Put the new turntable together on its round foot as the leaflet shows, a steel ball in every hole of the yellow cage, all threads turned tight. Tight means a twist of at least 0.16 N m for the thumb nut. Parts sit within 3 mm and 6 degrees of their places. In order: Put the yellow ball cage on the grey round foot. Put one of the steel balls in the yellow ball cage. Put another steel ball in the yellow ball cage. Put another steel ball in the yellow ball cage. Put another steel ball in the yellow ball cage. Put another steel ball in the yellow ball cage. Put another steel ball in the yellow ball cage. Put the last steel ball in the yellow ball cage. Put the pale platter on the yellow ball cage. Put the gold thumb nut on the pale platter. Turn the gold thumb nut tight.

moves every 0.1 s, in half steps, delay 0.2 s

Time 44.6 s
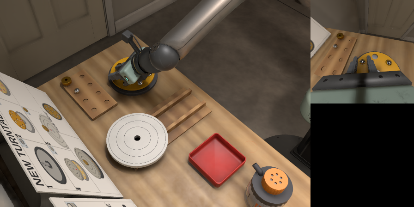C553 R467692427436567537549499587027e576604434

R500488500
R500470500e512488506
R488454494499500502500
R462446483501500503500
R437456466504498506500
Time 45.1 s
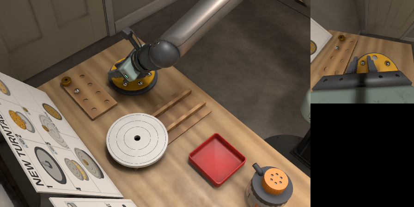C553 R467688427436567537549500587027e577603435

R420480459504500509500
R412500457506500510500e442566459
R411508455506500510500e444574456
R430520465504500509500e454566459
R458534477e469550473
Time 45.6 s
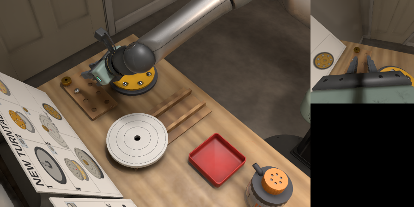C553 R447681417432562539549500587027e568611427

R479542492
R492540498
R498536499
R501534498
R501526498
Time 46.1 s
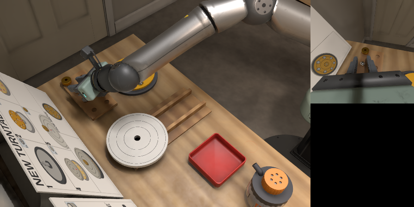C553 R439690413430559540549500587027e560624420

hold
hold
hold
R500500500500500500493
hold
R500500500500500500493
